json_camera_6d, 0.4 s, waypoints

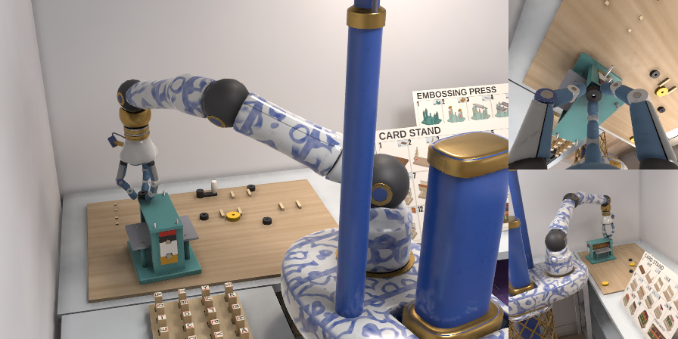R -276 56 1699, 1 91 42, 92 -18 35, 25, tips 0 -21 146, 18 10 146, -18 10 147. Base. Camera 935, -1 -91 -43
{"arm": {"position": [-0.276, 0.056, 1.699], "rotation": [-0.391, -0.386, 0.835, 0.920, -0.178, 0.348], "gripper": 0.025, "thumb": [0.000, -0.021, 0.146], "index": [0.018, 0.010, 0.146], "middle": [-0.018, 0.010, 0.147]}, "base": [0.000, 0.000, 0.000]}

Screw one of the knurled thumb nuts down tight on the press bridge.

{"arm": {"position": [-0.276, 0.055, 1.699], "rotation": [-0.961, -0.108, 0.255, 0.277, -0.407, 0.870], "gripper": 0.025, "thumb": [0.000, -0.021, 0.146], "index": [0.018, 0.010, 0.146], "middle": [-0.018, 0.010, 0.147]}, "base": [0.000, 0.000, 0.000]}
